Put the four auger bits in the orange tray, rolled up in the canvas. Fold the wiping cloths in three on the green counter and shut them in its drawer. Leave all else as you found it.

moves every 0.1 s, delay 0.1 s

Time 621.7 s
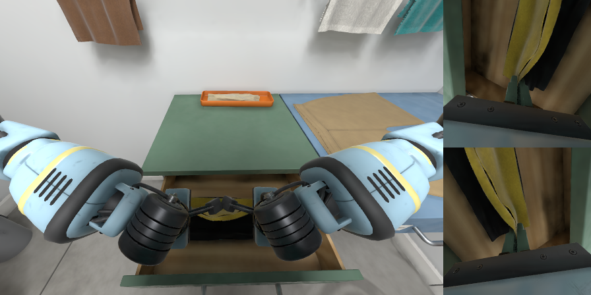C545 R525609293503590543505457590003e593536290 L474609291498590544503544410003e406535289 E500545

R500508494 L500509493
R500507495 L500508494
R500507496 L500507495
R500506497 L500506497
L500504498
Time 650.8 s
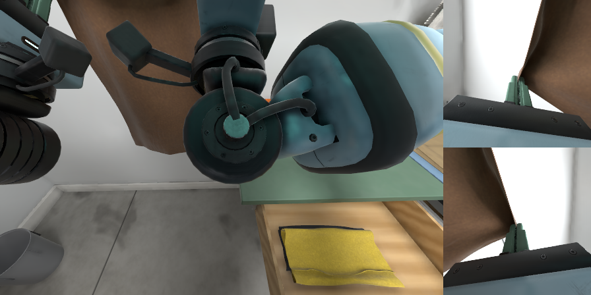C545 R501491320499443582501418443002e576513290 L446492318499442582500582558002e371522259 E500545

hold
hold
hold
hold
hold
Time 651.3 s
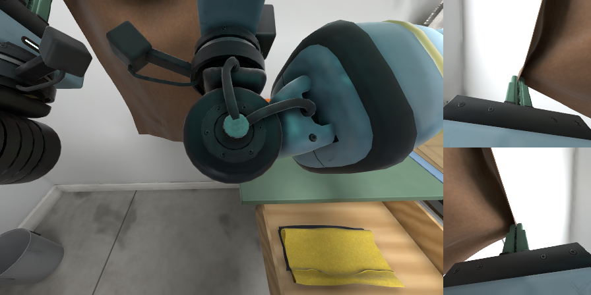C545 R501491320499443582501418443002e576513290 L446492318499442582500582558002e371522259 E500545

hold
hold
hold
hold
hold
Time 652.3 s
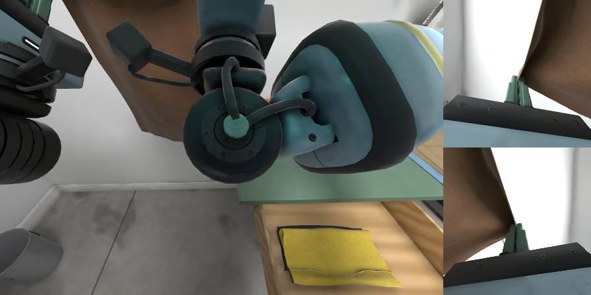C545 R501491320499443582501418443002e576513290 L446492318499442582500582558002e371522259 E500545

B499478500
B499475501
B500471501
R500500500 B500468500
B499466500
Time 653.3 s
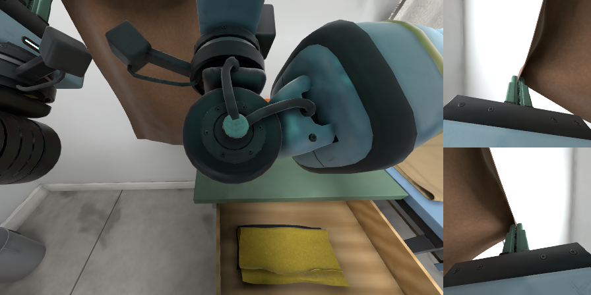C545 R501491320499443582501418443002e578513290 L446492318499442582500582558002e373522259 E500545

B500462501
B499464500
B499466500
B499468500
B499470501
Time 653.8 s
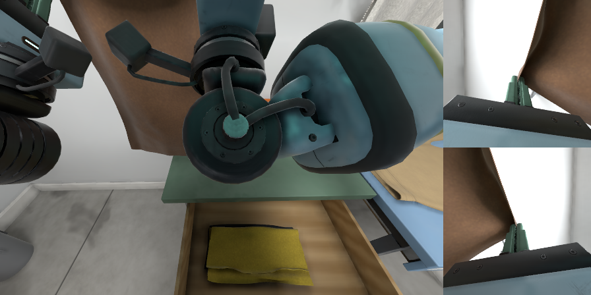C545 R501491320499443582501418443002e577513290 L446492318499442581500581558002e372522259 E500545

B500473501
B500476500
B500480500
B499484500
B499488500
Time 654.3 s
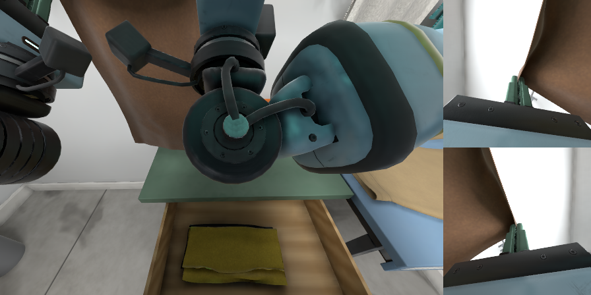C545 R501491320499443582501418443002e576513290 L446492318499442582500582558002e371522259 E500545

B500492500
hold
hold
hold
hold
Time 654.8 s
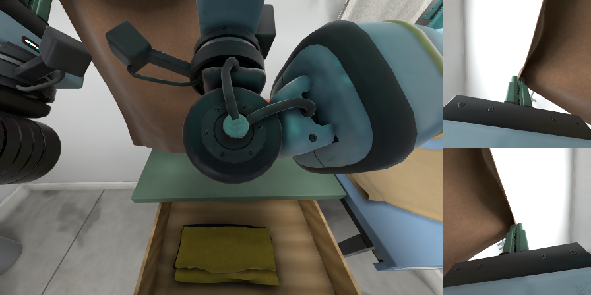C545 R501491320499443582501418443002e576513290 L446492318499442582500582558002e371522259 E500545

hold
hold
hold
hold
hold
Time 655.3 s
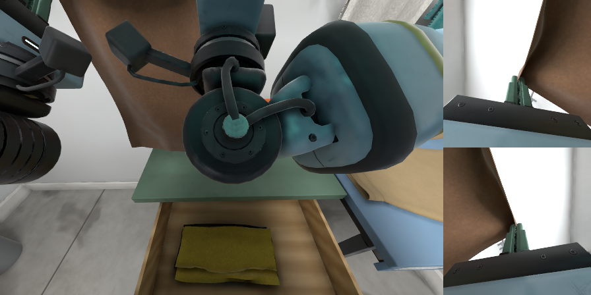C545 R501491320499443582501418443002e576513290 L446492318499442582500582558002e371522259 E500545

hold
hold
hold
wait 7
R500500501 L500500501499500500500
R502500506496500500500 L502500506496500500500
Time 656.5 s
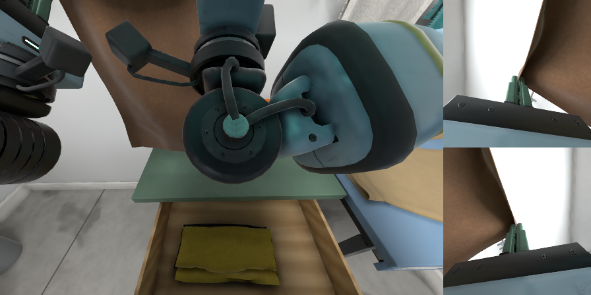C545 R501491320499443582501418443002e576513290 L446492318499442582500582558002e371522259 E500545

R504501511492500500500 L503500511492500500500
R505501513490500500500 L505500513490500500500
R505501514490500499500 L506500513490500500500e505500507
R506501514490500499500 L506500514490500500500
R506501514490500500500 L506501514490501500500
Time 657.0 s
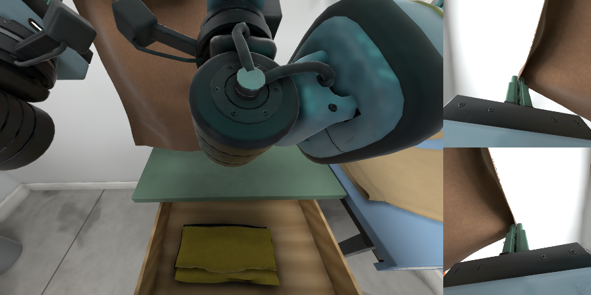C545 R503491326499454589500411454002e578514290 L448491323499454589500589546002e372520261 E500545

R507500514490501500500e507498498 L507500514490501500500
R507500514490501500500e507498498 L507500514490500500500
R508500514490500500500e508497497 L507500514490500500500
R508501515490500500500 L508501514490500500500e510496509
R509500515490500499500 L509501514489500500500e511500512
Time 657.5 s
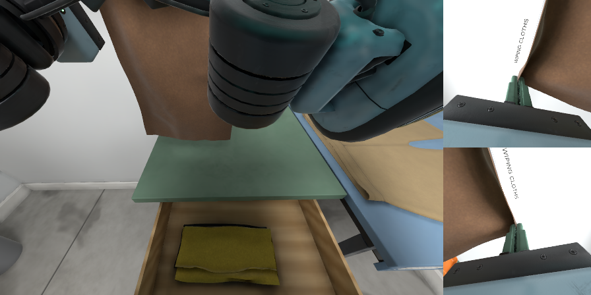C545 R507492333500471596500404471002e582514289 L451492331500471596500596529002e376516264 E500545

R509501515488500499500 L510501515488500500500
R511500515488500500500 L512500516488500501500
R513501516488500500500 L513500516488500501500
R513501516488500500500 L513500516488500500500
R513500516488500500500 L514500515488500500500
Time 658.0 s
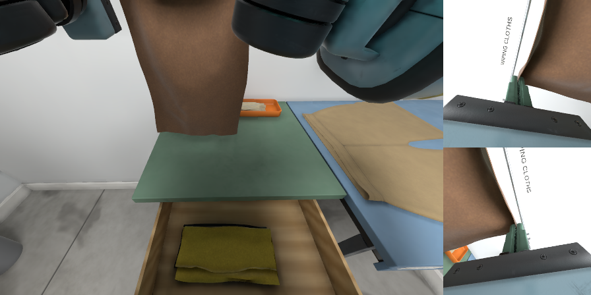C545 R513492342500492600500400492002e587514287 L457492339499492600500600508002e384513270 E500545

R513500515488499499500 L513500515488501500500e518494511
R513500515488499499500 L513500514488501500500e519500514
R511501514488500500500 L512501514487500500500
R510501513488500500500 L510501514488500500500
R508501512488500500500 L509500512489500500500
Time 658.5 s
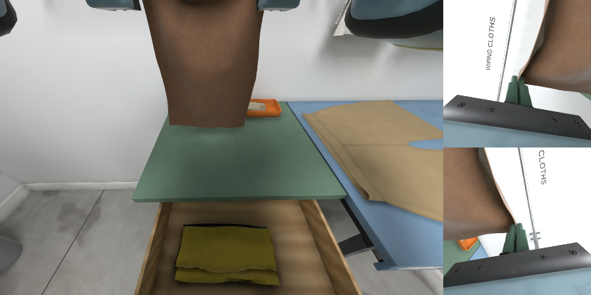C545 R520492350499514599500401514002e590513286 L464493348500515599500599485002e394510276 E500545

R508501512489500500500 L508501511490500500500
R507502511490500500500 L508502511490500500500
R507503511490500500500 L507503511490500500500
R506504510490500499500 L507503510490500500500
R506504510491500499500 L506504510490500500500
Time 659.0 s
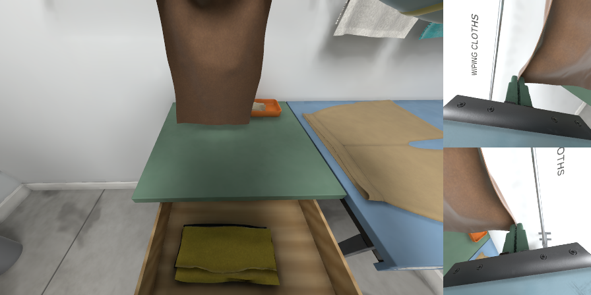C545 R524493357499536593500407536002e587511286 L469494354500536593500593464002e404506280 E500545

R505503509491500500500 L506504509491500500500
R505504509490500500500 L505504509491500500500
R504504508490500500500e493493499 L504504508490500500500
R503504507491500500500 L504504507491500500500
R502503504494500500500 L503502504494500500500
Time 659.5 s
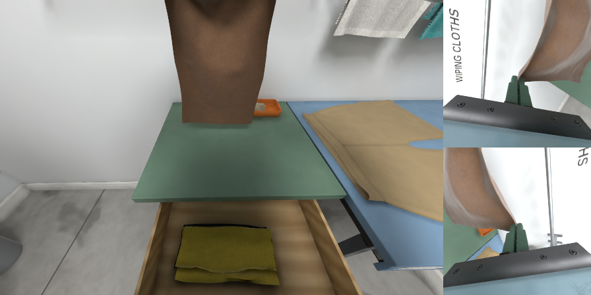C545 R527495362500551586500414551002e584508286 L471496359500552586500586448002e412504282 E500545

hold
R500500500
hold
hold
hold
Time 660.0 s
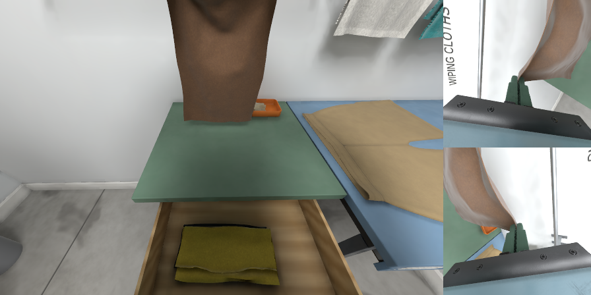C545 R527496362499554584500416554002e583508286 L472496360500555584500584445002e413504282 E500545

hold
hold
hold
hold
hold
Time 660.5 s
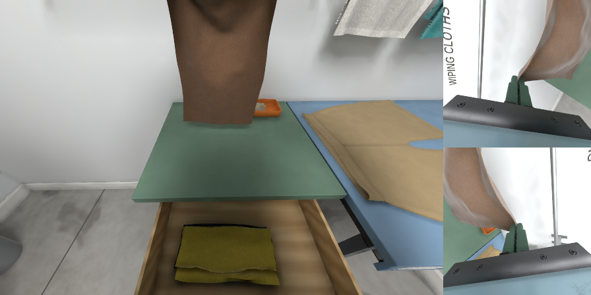C545 R527496362499554584500416554002e583508286 L472496360500555584500584445002e413504282 E500545

hold
hold
hold
hold
hold
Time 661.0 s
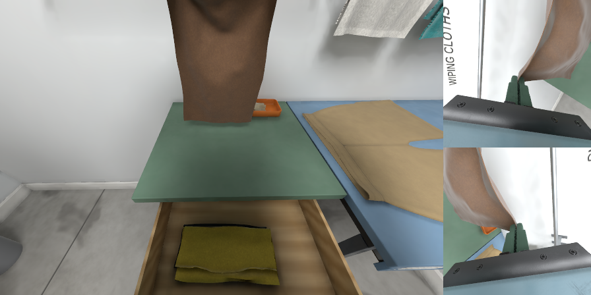C545 R527496362499554584500416554002e583508286 L472496360500555584500584445002e413504282 E500545

hold
hold
hold
hold
hold
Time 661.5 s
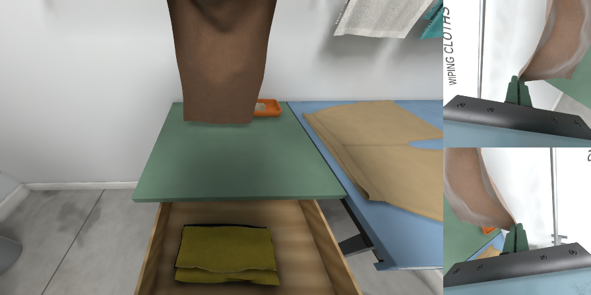C545 R527496362499554584500416554002e583508286 L472496360500555584500584445002e413504282 E500545

hold
R501503500499500500500 L500505500
R502506500498500500500 L501509500499500500500
R502509501 L501512501498500500500
R501510501498500500500 L502513500498500500500
R501511500 L501514500498500500500
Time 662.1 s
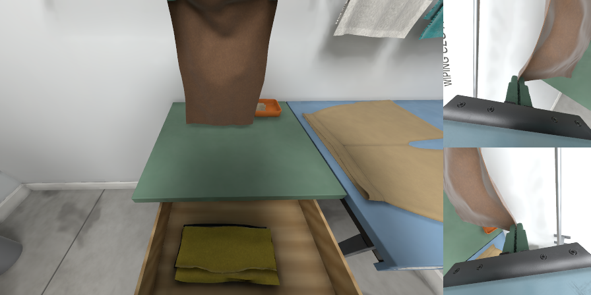C545 R528498362499556583500417556002e584509286 L472500360500556583500583444002e412505283 E500545

R501512499498501500500 L501514499498500500500
R502514496496501500500 L501515496496500500500e497502500
R502515491494500499500 L501517491494500500500
R502517484492500499500 L500517485493500500500
R501518479492500500500 L500519480492500500500
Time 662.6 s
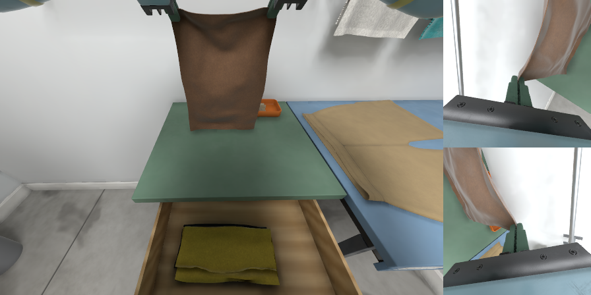C545 R529506360500562579500421562002e586512287 L473508357500561579500579439002e411507283 E500545

R501519477493500500500 L500519478492500500500
R501519478493500500500 L501519477493500500500
R501519479492500500500 L501518479493500500500
R501518481493500500500 L500518481493500500500
R501518482493500500500e507502498 L500518481493500500500
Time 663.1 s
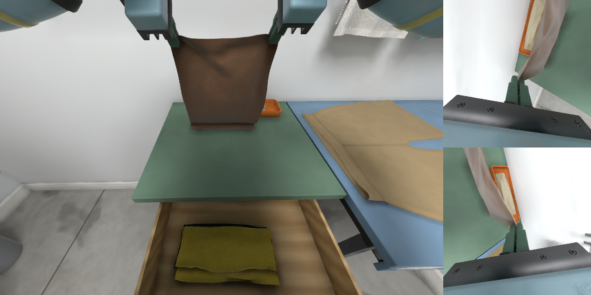C545 R529516348500571570500430571002e589516287 L473518346500571570501570429002e407510283 E500545

R501518482493500500500e509499496 L501518481493500501500
R501517481493500500500e509496495 L501518481493500500500
R501517481493500499500e508498496 L500518481493500500500
R500517481493500499500e508499496 L499518482493500500500
R500519481493500500500e508497495 L500519482493500500500e496505500
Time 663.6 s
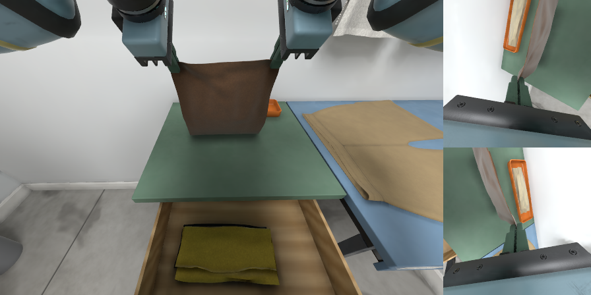C545 R529526338500579561500439579002e594516285 L473528336500579561500561421002e405514284 E500545

R501519481493500500500e508499496 L500519481493500500500e495504499
R501519480493500500500e506502498 L500519479492500500500e496505500
R500520479492500500500e506501497 L500520479492500500500e495502499
R500520479492500500500e507497496 L500521479492500500500e494496495
R500520479492500500500e506500497 L500520479492500500500e496498497
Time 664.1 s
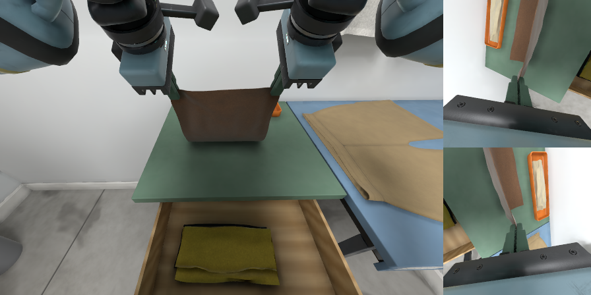C545 R529537326500587549500451587002e599515283 L473539324500587549501549413002e401515283 E500545

R501520479492500500500 L500520479492500500500e496503499
R501520480492500500500 L500520481492500500500e497507501
R500519482492500500500 L500519482492500500500
R500518482492500499500 L500518482492500500500
R500517483493500499500 L500517483493500500500
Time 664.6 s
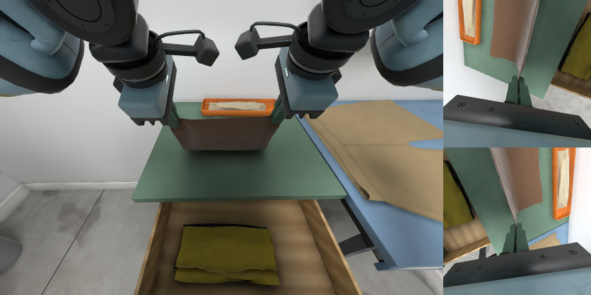C545 R529546316500593537500463593002e600517283 L473548314500593538501538407002e400517283 E500545

R500516484494500500500e505501498 L500517484494501500500
R500517484494500500500e507495495 L500517484494500500500
R501516485494500500500e506497496 L500516485494500500500
R501515486494500500500 L500516486493500500500
R500514487494500500500 L500514487494500500500
